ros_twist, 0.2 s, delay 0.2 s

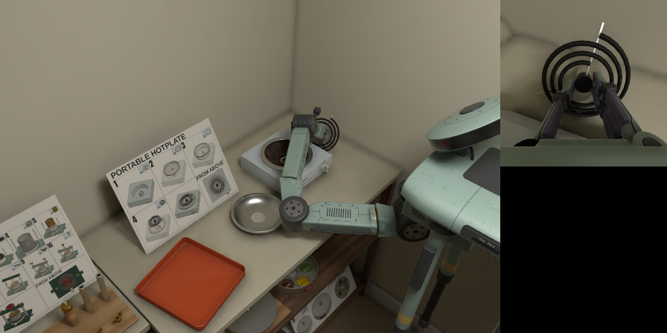R 770 -235 66, 20 -71 -68, -95 -31 4, 31. Camera -141 1058 1256, 54 -53 -66, -70 -71 -1

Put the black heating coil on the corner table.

twist: {linear: {x: -0.002, y: -0.003, z: -0.005}, angular: {x: 0.00, y: 0.00, z: 0.00}}
gripper: {position: 0.046}
